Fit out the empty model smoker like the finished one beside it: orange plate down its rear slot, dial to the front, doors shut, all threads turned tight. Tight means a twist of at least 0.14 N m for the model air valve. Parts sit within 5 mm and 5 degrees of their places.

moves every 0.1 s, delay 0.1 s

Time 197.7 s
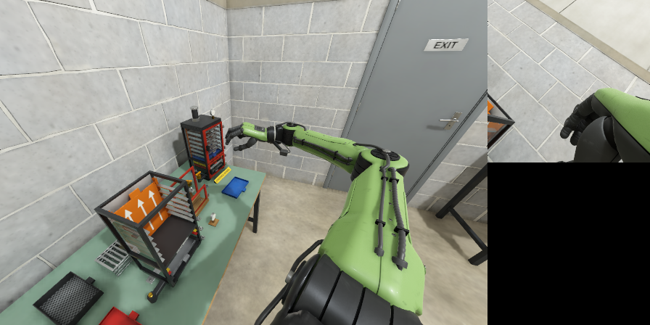C533 R486571390425564514434425492029t515525624i524569625m506569625r490541566e576559328 E454534

R500446486498495489500
R499448484498496489500
R499458485498498491500
R499469488498499493500
R499483492499499496500
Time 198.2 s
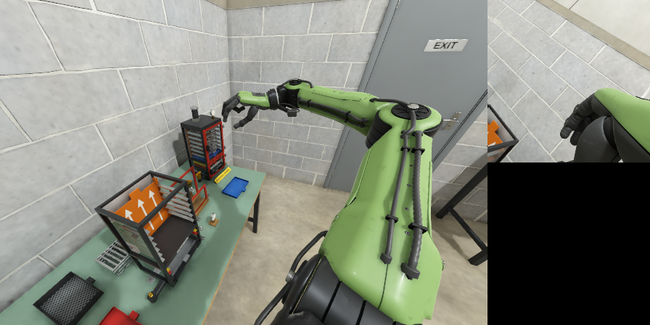C533 R486547383437577507423438490029t515525624i524569625m506569625r490541566e573532325 E454534

hold
hold
hold
hold
hold
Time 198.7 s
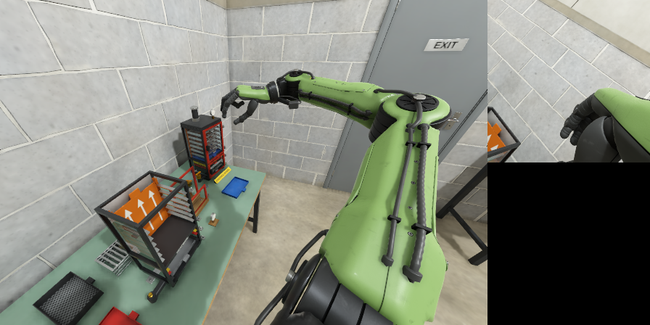C533 R486544382439579506421439490029t515525624i524569625m506569625r490541566e572528324 E454534

hold
R499500500
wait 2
R499500499 B500500499
B500500496
B500500488
B500500476
R501499500 B500500465
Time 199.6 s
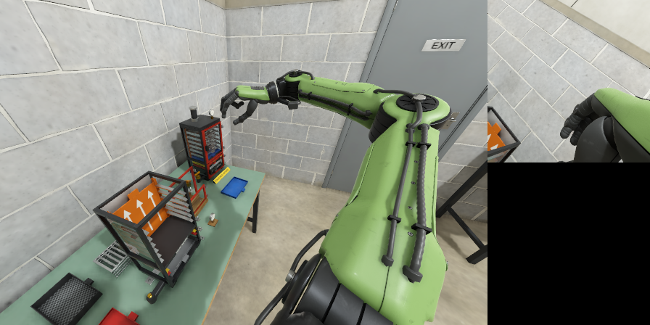C533 R486544381439579506421439490029t515525624i524569625m506569625r490541566e573528324 E454534

R502499500 B500500455
B500500447
R501500500 B500500439
B500500432
B500500425
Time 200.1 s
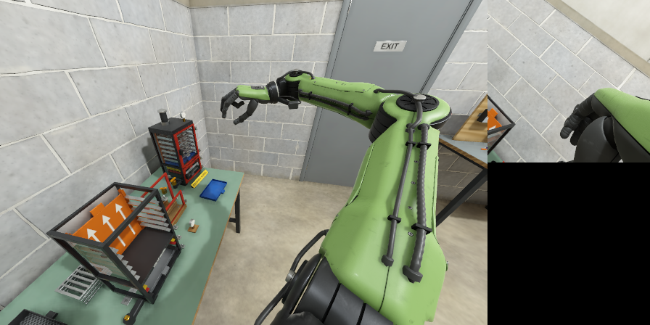C533 R486544382439579506421439490029t515525624i524569625m506569625r490541566e572528324 E454534

B500500420
R501499500 B500500417
B500500415
B500500414
B500500415
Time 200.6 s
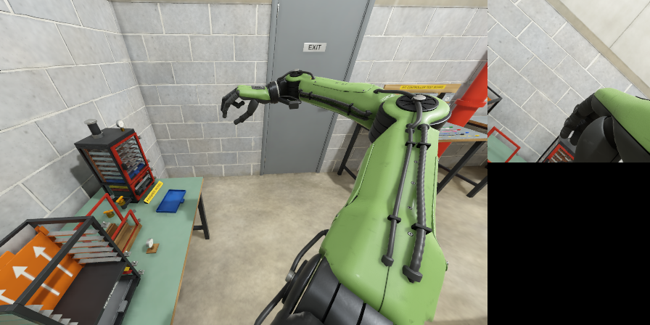C533 R486544382439579506421439490029t515525624i524569625m506569625r490541566e572528324 E454534

B500500418
B500500421
B500500426
B500500432
R498500499 B500500440
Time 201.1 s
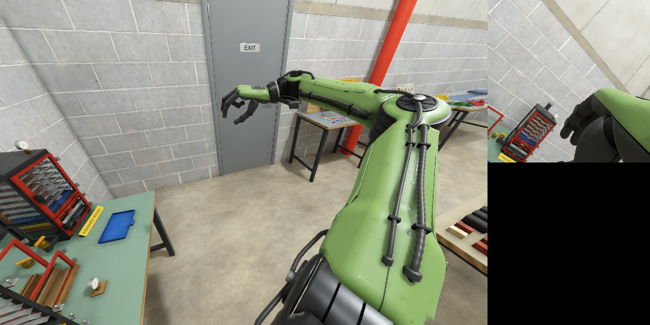C533 R486544382438579506421439490029t515525624i524569625m506569625r490541566e572528324 E454534

B500500449
B500500458
B500500468
B500500478
R498500499 B500500489
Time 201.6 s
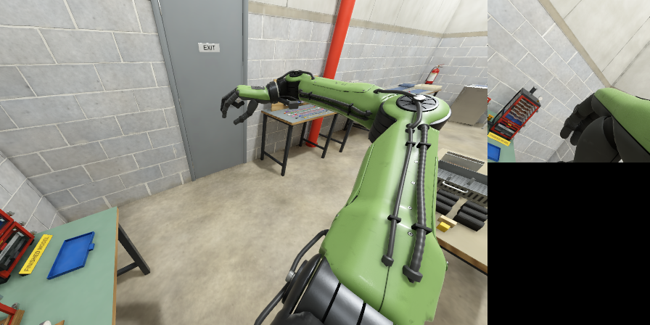C533 R486544382438579506421439490029t515525624i524569625m506569625r490541566e572528324 E454534

hold
hold
hold
hold
hold
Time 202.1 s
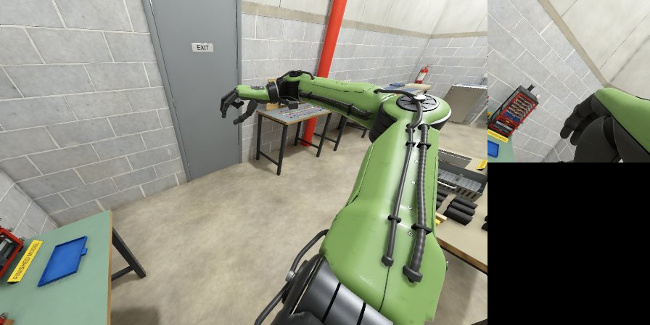C533 R486544381439579506421439490029t515525624i524569625m506569625r490541566e572528324 E454534

B501500500
B505500500
B512500499
B521500499
B529500498
B537500498
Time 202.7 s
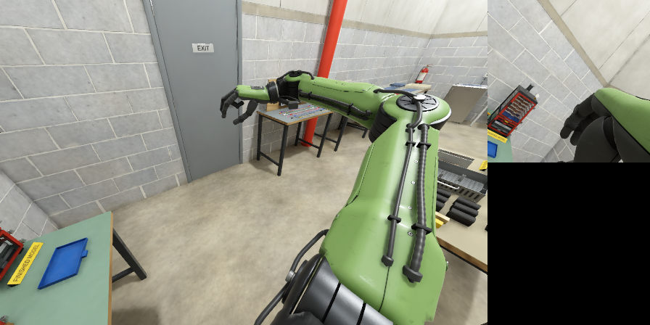C533 R486543381438579506421439490029t515525624i524569625m506569625r490541566e572528325 E454534

B543500498
B550500497
B556500497
B562500496
B566500497
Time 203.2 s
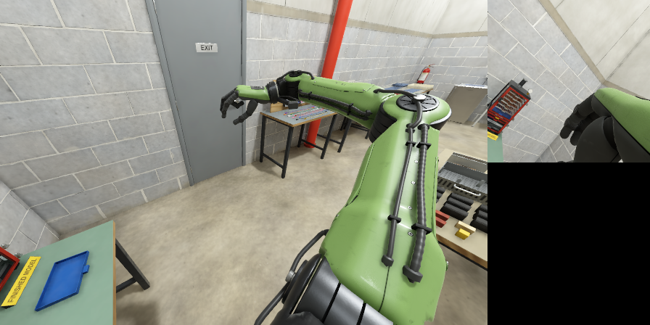C533 R486543381438579506421439490029t515525624i524569625m506569625r490541566e572528324 E454534

B569500496
B573500496
B575499496
B576499496
B576500497
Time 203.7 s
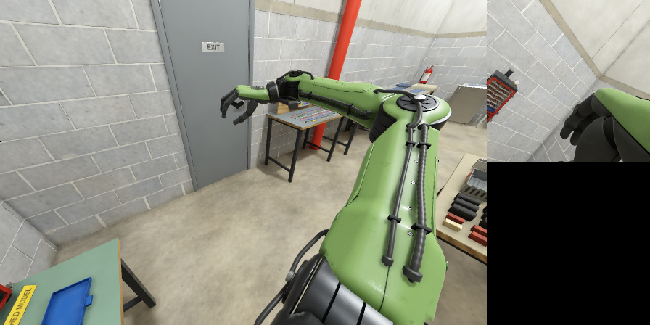C533 R486544381439579506421439490029t515525624i524569625m506569625r490541566e572528324 E454534

B576500498
B575500497
B572500496
B569500497
B564500496
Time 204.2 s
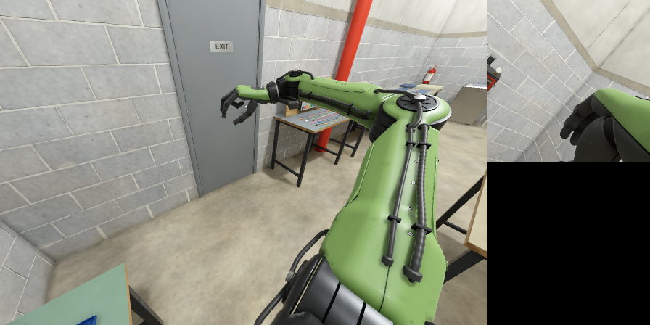C533 R486544381439579506421439490029t515525624i524569625m506569625r490541566e572528324 E454534

B560500496
B554500497
B549500497
B541500498
B534500498
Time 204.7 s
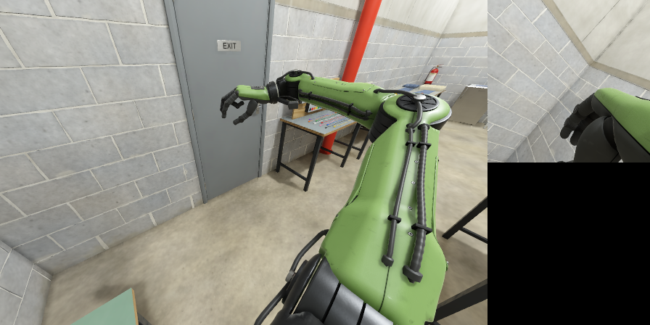C533 R486544381439579506421439490029t515525624i524569625m506569625r490541566e573528324 E454534

B527500499
B519500499
B511500499
hold
hold
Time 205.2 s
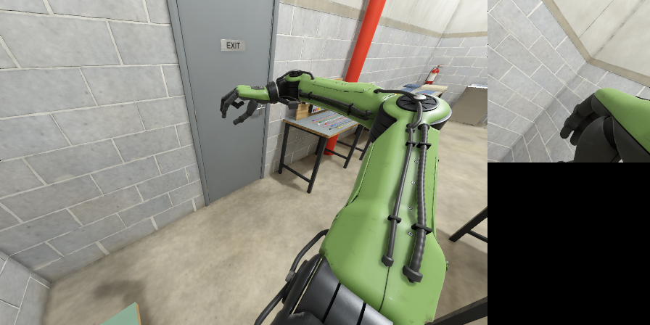C533 R486544381439579506421439490029t515525624i524569625m506569625r490541566e573528323 E454534

hold
hold
hold
hold
hold
